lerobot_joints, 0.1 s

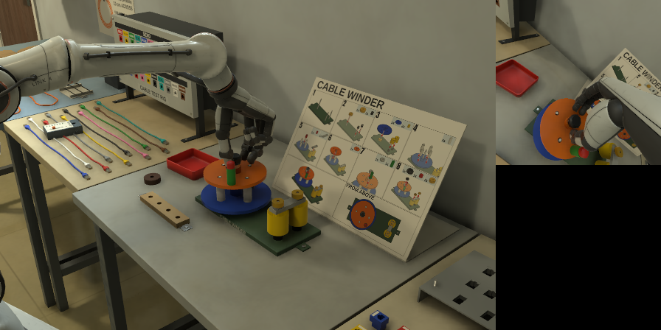R joints 25 11 86 -8 62 -33, 636 -221 129, -11 3 -99, 97 -21 -11, 44, tips 14 33 176, 34 98 178, 9 98 178, -14 57 94, -31 55 85. Torso joints 306. Base. Camera -356 -873 700, 76 48 -45, 52 -85 -2
{"j1.pos": 25.2, "j2.pos": 10.8, "j3.pos": 86.5, "j4.pos": -8.5, "j5.pos": 61.8, "j6.pos": -32.5, "grip.pos": 32, "thumb_x.pos": 13.5, "thumb_y.pos": 32.7, "thumb_z.pos": 175.9, "index_x.pos": 33.6, "index_y.pos": 97.9, "index_z.pos": 178.0, "middle_x.pos": 8.9, "middle_y.pos": 98.3, "middle_z.pos": 178.0, "ring_x.pos": -14.0, "ring_y.pos": 57.3, "ring_z.pos": 93.7, "little_x.pos": -30.5, "little_y.pos": 55.5, "little_z.pos": 84.8, "t1.pos": 306.4, "forward.pos": 0.0, "left.pos": 0.0, "turn_left.pos": 0.0}

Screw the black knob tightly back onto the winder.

{"j1.pos": 26.0, "j2.pos": 5.4, "j3.pos": 94.0, "j4.pos": -2.8, "j5.pos": 53.5, "j6.pos": -32.9, "grip.pos": 35, "thumb_x.pos": 19.5, "thumb_y.pos": 30.7, "thumb_z.pos": 176.9, "index_x.pos": 34.2, "index_y.pos": 98.3, "index_z.pos": 178.2, "middle_x.pos": 9.3, "middle_y.pos": 98.6, "middle_z.pos": 177.5, "ring_x.pos": -14.1, "ring_y.pos": 57.3, "ring_z.pos": 93.8, "little_x.pos": -30.3, "little_y.pos": 55.5, "little_z.pos": 84.8, "t1.pos": 306.5, "forward.pos": 0.0, "left.pos": 0.0, "turn_left.pos": 0.0}
